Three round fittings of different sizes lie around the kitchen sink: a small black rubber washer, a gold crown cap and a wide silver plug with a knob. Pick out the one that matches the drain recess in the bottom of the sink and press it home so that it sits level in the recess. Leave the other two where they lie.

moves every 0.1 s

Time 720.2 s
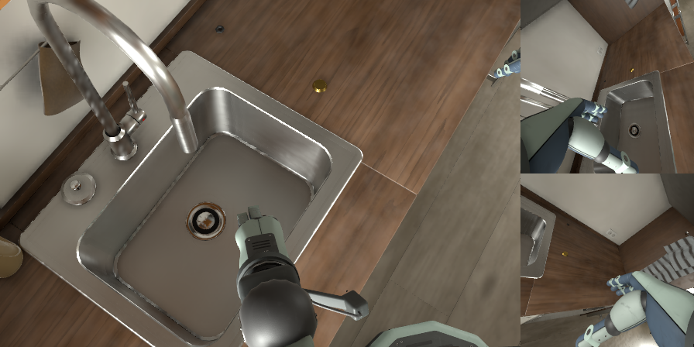C568 R588650337500600500480500598081t513490603i518589604m503590605r489590602e643622272 L501660285500600500520500402081t513510603i518411604m503411605r489410602e564613246

R502499499 L501499499
L495503502502497500500t500497501i500503501m500504500r500504500
L486508506504493500500t500493501i500507501m500507500r500507500e493501502
R501500499 L476514510506490500500t500490501i500510501m500510500r500510500
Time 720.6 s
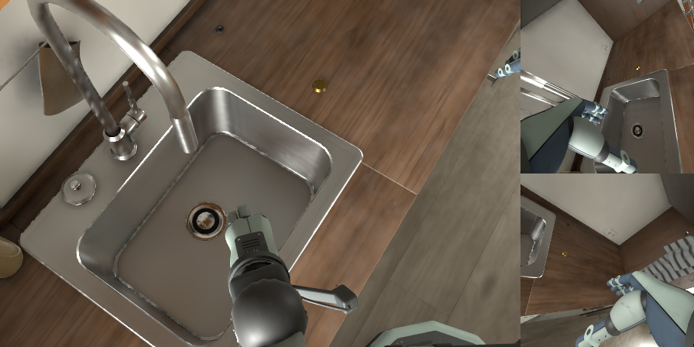C568 R588650337500600500480500598081t513490603i518589604m503590605r489590602e643622272 L497662287500600504527504404077t513506604i518416606m503415605r490415602e563613246

L468518513508487500500t500489500i500511500m500511500r500511500
L464521514509484500500t500489500i500510500m500511500r500511500
L464521515509484500500t500491501i500504501m500503500r500506500
L464520515509484500500t500499500i500501500m500501500r500501500
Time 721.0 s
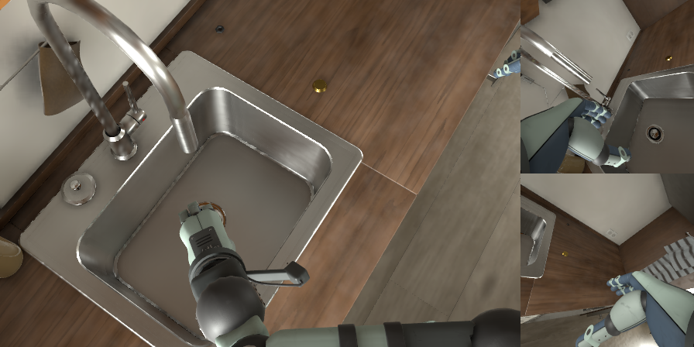C568 R588650337500600500480500598081t513490603i518589604m503590605r489590602e643622272 L481671294499599517548515413056t513494605i518426606m503425605r490426602e555616251

L464520515509484500500t500499500i500502500m500502500r500501500
L465520515509484500500t500491500i500503500m500504500
L465520515509484500500t501478497i500510499m500507499r500502500
L464520515509484500500t500501500i500501500m500501500
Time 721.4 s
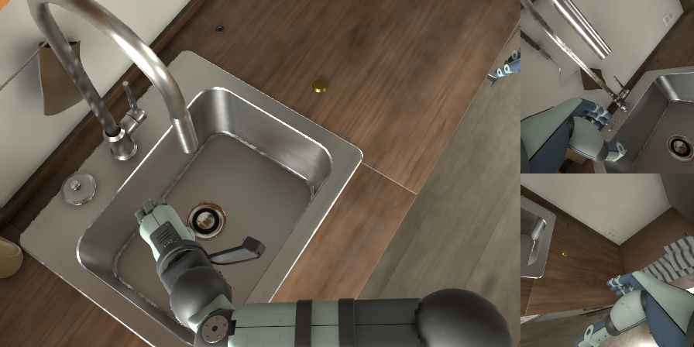C568 R588650337500600500480500598081t513490603i518589604m503590605r489590602e643622272 L464680301494596529567525430038t513482604i518432606m503430605r490427602e546621256

L464521516510484500500
L464521516510484500500i500495500
L465520515509484500500
L465520515509484500500
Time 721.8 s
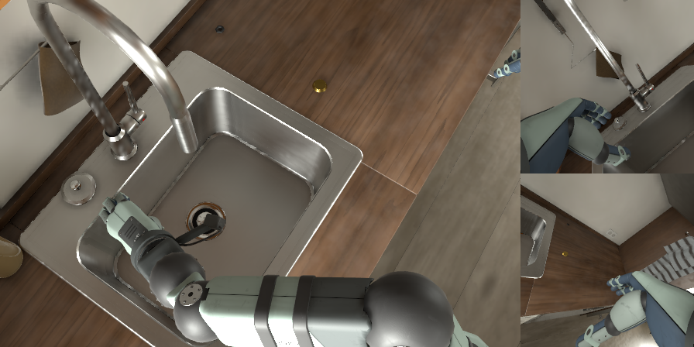C568 R588650337500600500480500598081t513490603i518589604m503590605r489590602e643622272 L448690309487591539581533451053t513493605i518428605m503428605r490427602e536628262

L465520516510484500500
L465520516510483500500
L464520516509483500500
L464521516509484500500
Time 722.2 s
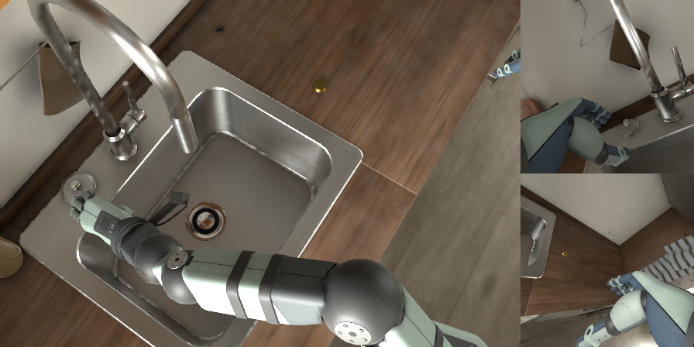C568 R588650337500600500480500598081t513490603i518589604m503590605r489590602e643621272 L431699316477585547590537477053t513494605i518428605m503428605r490427602e527639267

L464521516509484500500
L467518515509485500500
L472516513508486500500
L479512510506489500500
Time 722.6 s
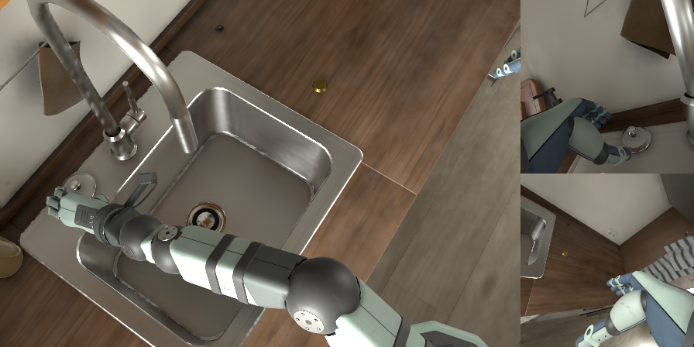C568 R588650337500600500480500598081t513490603i518589604m503590605r489590602e643621272 L417707323468580551593537500053t513494605i518428605m503428605r490427602e519654271

L486507506504493501500
L492503503503496501500
L497501501502498500500
hold
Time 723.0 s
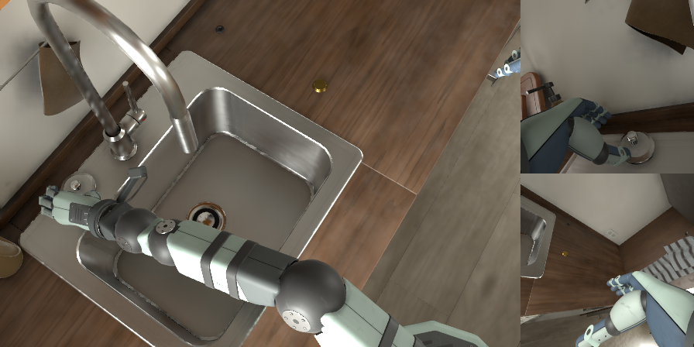C568 R588650337500600500480500598081t513490603i518589604m503590605r489590602e644621272 L413709324465578552593537507053t513494605i518428605m503428605r490427602e516662272

hold
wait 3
L504498499
L504497499
hold
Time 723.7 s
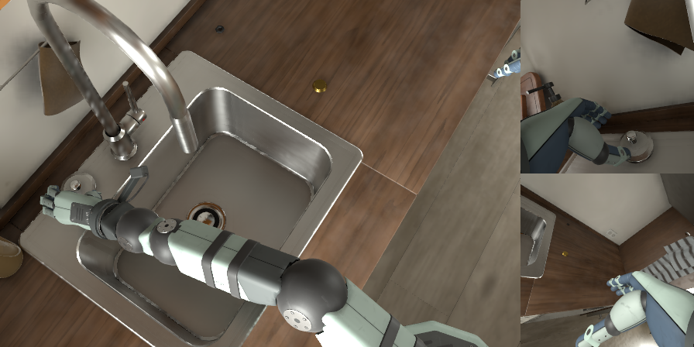C568 R588650337500600500480500598081t513490603i518589604m503590605r489590602e643621272 L414709325465578552593537507053t513494605i518428605m503428605r490427602e516661272

hold
hold
L498506504500499500500t500499500i500502500m500503500r500503500
L495513509t500497500i500505500m500505500r500505500
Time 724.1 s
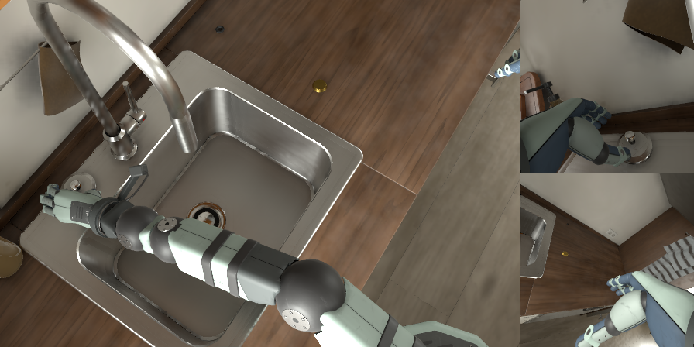C568 R588650337500600500480500598081t513490603i518589604m503590605r489590602e643621272 L413711326465578552593537507052t513494605i518429605m503429605r490429602e516663272

L494516511m500505500r500505500
L495513510t500496500i500505500m500505500r500505500
L496510507i500505500m500505500r500505500
L498507504t500496500i500505500m500505500r500505500
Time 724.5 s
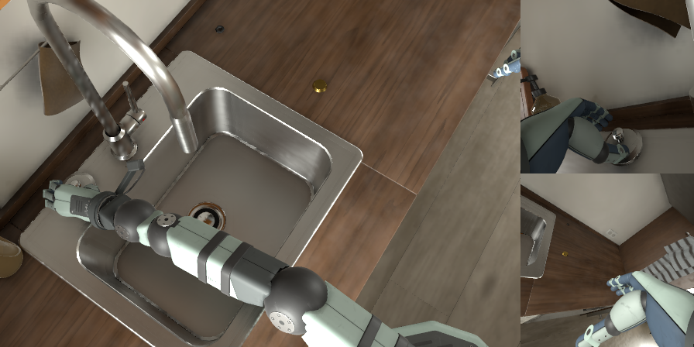C568 R588650337500600500480500598081t513490603i518589604m503590605r489590602e643621272 L410717331465578552593537507042t513490605i518435605m503436605r490435602e512675272

L500504502t500496500i500505500m500505500r500505500
L501502500t500496500i500505500m500505500r500505500
Lt500496500i500505500m500505500r500505500
Lt499495500i500505500m500505500r500505500
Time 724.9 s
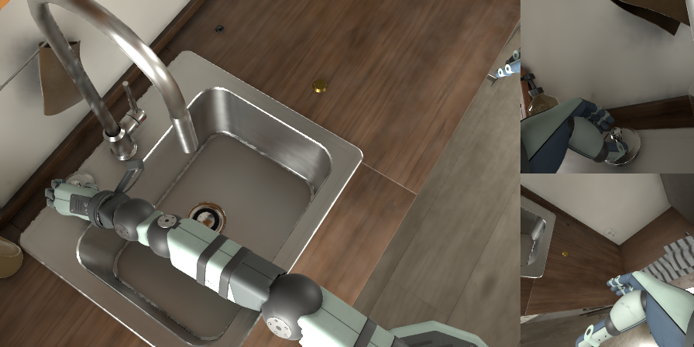C568 R588650337500600500480500598081t513490603i518589604m503590605r489590602e643621272 L410717331465578552593537507032t514486605i518441605m504441605r490441602e511680271

Lt499495500i500506500m500505500r500505500
Lt499494500i500506500m500505500r500505500
Lt499494500i500506500m500505500r500505500
L502500498t499494500i500506500m500505500r500505500
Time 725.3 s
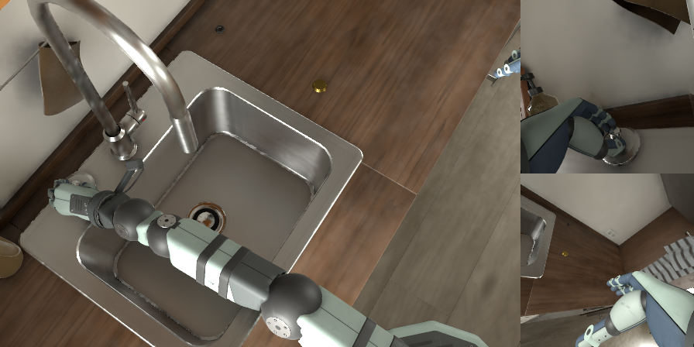C568 R588650337500600500480500598081t513490603i518589604m503590605r489590602e643622272 L410718331465578552593537507021t514480605i518447606m504447605r490447602e511680271

Lt499493500i500501500m500505500r500505500
Lt499493500m500505500r500505500
Lt499498499m500505500r500505500
Lt499495499i500504499m500501500r500505500
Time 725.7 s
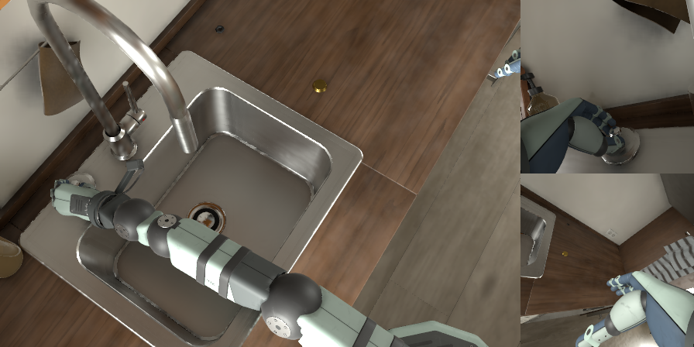C568 R588650337500600500480500598081t513490603i518589604m503590605r489590602e643621272 L410718331465578552593537507017t513478605i518446606m503452606r490453602e511681271

Lt500489497i500508498m500502498
Lt501482495i499511497m500503498
L503497498t501479493i499512496m500505497
L504491499i499512496r500501500
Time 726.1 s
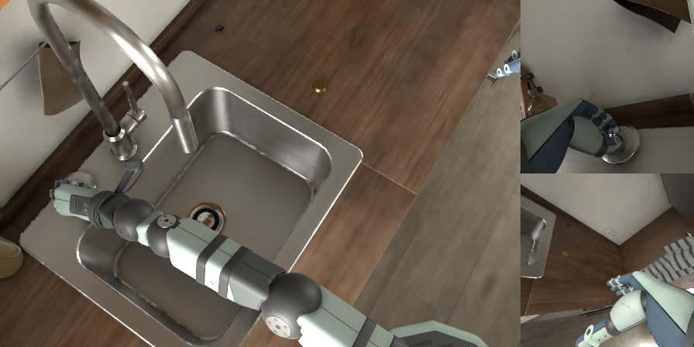C568 R588650337500600500480500598081t513490603i518589604m503590605r489590602e643621272 L410718331465578552593537507013t514475605i518447606m503452605r490455602e511680271

L507483499500502500500t501481494r500502499
L513477499500504500500i499513496r500501500
L521475498499506500500
L533484498499510500500
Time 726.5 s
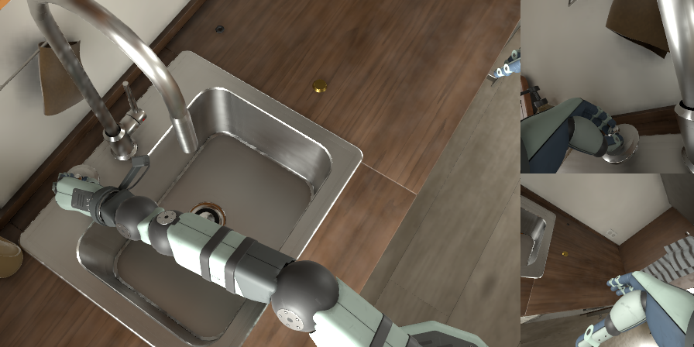C568 R588650337500600500480500598081t513490603i518589604m503590605r489590602e644621272 L416709331468578554593537500013t514475605i517448606m503451605r490456602e515666272

L542494496499514499500
L547501495499515498500
L549504496498515498500e518472500
L547509497498516498500e514482502
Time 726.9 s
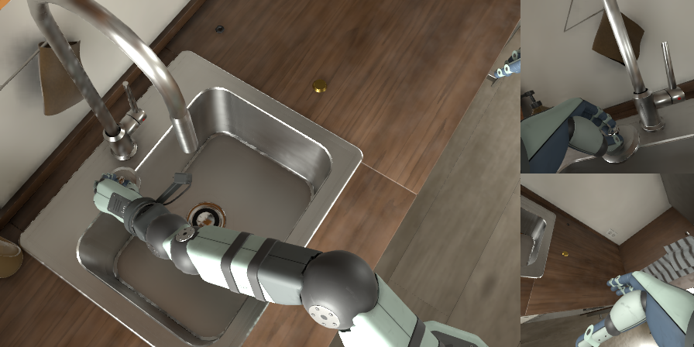C568 R588650337500600500480500598081t513490603i518589604m503590605r489590602e643622272 L436710330482580558591535479013t514475605i517448606m503452605r490456602e523649272

L545514497498517498500
L541522497498517499500
L537529497498517499500
L531537497498517498500
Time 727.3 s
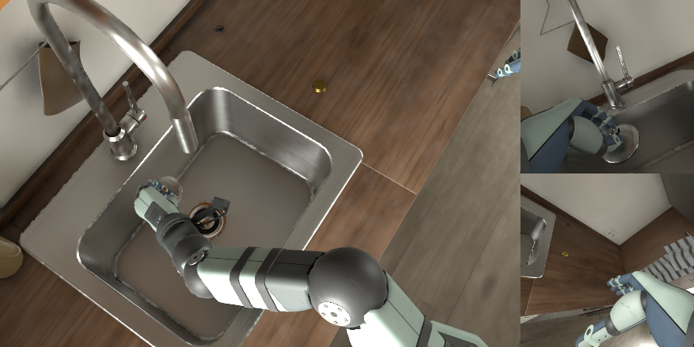C568 R588650337500600500480500598081t513490603i518589604m503590605r489590602e643621272 L453721329498582558584533456013t514475605i517448606m503452605r490456602e525647272

L525541498499516499500t500483494i500513495
L521543498499515499500
L520542498498515499500
L518538498499514499500
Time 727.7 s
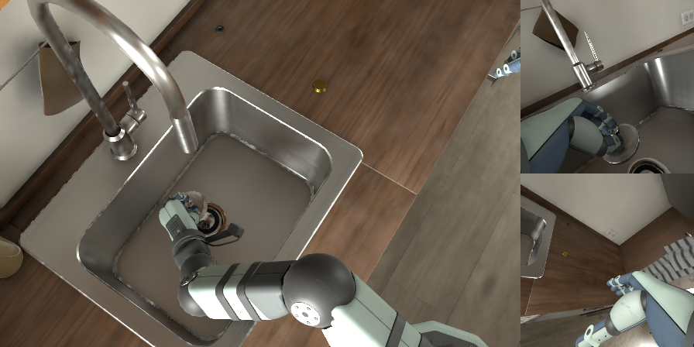C568 R588650337500600500480500598081t513490603i518589604m503590605r489590602e643621272 L462740328511583554572531438013t513475604i518448606m503452605r490456603e518659273

L515532499499512499500
L511524498499508500500
L508516498499505500500
L506508499500503500500
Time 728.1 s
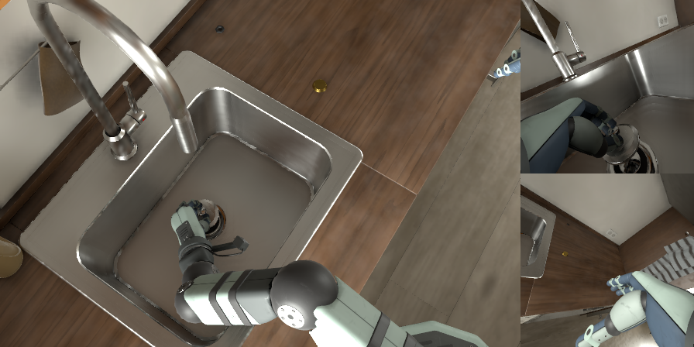C568 R588650337500600500480500598081t513490603i518589604m503590605r489590602e644621272 L466750328518584552565529430013t513475604i518448606m503452605r490456603e514669273

hold
L502499499500501500500
L501499499
hold
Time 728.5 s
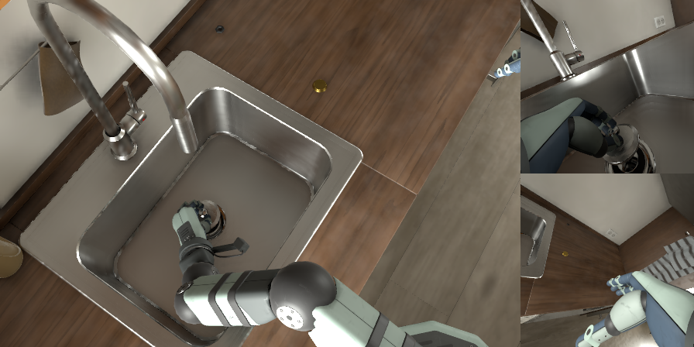C568 R588650337500600500480500598081t513490603i518589604m503590605r489590602e644621272 L467750328519584551564529429013t513475604i518448606m503452605r490456603e514670273

hold
L501508499
L500517499
L500520499
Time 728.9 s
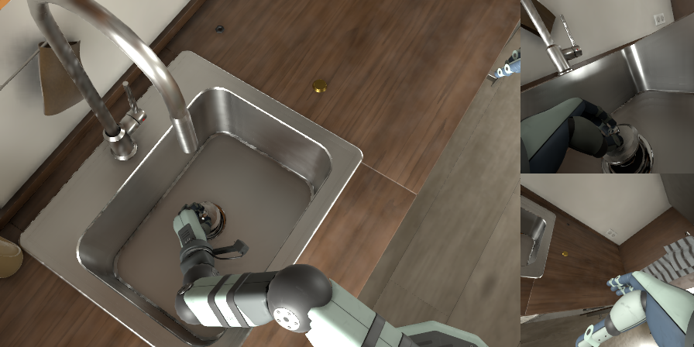C568 R588650337500600500480500598081t513490603i518589604m503590605r489590602e644621272 L466755328519584551564529429013t513475604i518448606m503452605r490456603e513674273

L500518499
L501513499
L501509499
L502506499
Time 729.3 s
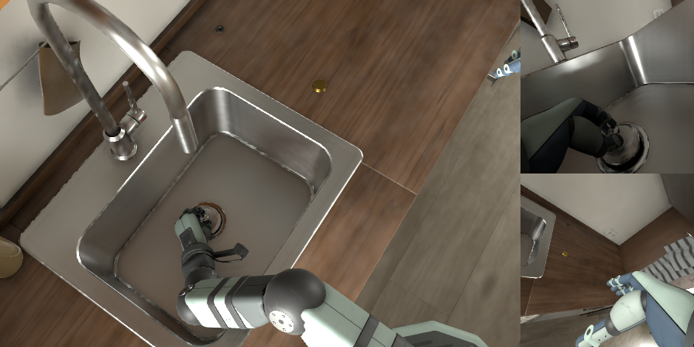C568 R588650337500600500480500598081t513490603i518589604m503590605r489590602e644621272 L466761328519584551564529429013t513475604i518449606m503452605r490456602e512679272

L502505499r500501499
L502505499
L501506499
hold
